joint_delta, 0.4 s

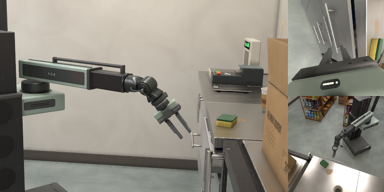R joints 73 158 21 -55 -125, 368 -765 80, 45 -46 -77, 54 -54 64, 34. Torso joints 505. Camera -856 -1952 593, 63 75 -21, 77 -64 3

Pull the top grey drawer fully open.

R500500499499501500 T497
